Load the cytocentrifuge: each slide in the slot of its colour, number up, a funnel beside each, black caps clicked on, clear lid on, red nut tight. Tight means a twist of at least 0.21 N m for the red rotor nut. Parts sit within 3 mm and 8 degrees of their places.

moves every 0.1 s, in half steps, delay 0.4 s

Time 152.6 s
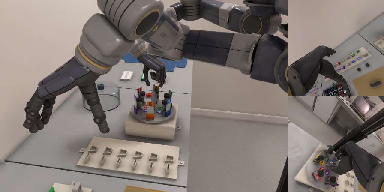C526 R513604493500600500598500482022t515521625i515573626m506544574r490541565l479539560e551533525 L470561349500600500598500482096t515512623i521394624m504394625r487393622l472396602e517538407

Rt548536486i502544491m497529546r498509535l499500514
Rt547554469i510561476m496582544r493551554l492520539
Rt521563457i509549473m499602514r493595531l483563537
Rt494551462i509525482m501576485r495589500l479577513
Rt486529479i504509491l487559489
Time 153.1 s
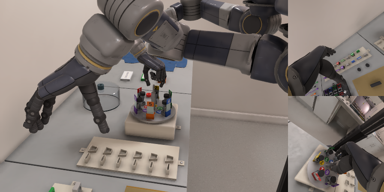C526 R513604493500600500598500482021t523524625i515578626m506543578r490540567l479539560e551533525 L469562349500600500598500482096t515512623i521394624m504394625r487393622l472396602e517538407

Rt492508496i501499501m501506495l497520490
Rt497494506i494478518m499480513r500494504l500505496
Rt493479512i491445529m499432515r502454517l502484509
Rt482466511i492420522m501404482r505413496l511444508
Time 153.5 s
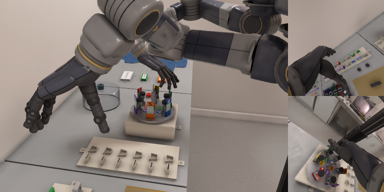C526 R513604493500600500598500482033t569592582i524640601m504640614r483624614l463594604e551533525 L469562349500600500598500482096t515512623i521394624m504394625r487393622l472396602e517538407

Rt470457501i497433508m503424454r506416459l517425479
Rt473464493m503466453r505451451l514444462
Rt481476495i501483497r502488469l509479464
hold
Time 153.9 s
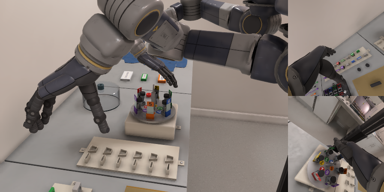C526 R513604493500600500598500482011t557594584i520619618m503620623r484623614l460613594e551533525 L469562349500600500598500482096t515512623i521394624m504394625r487393622l472396602e517538407

Rt496496498i500496499r500500494l501500494
R502484493t498498498i500497499l500500496
R500458485
R494454468t499500499i500499500
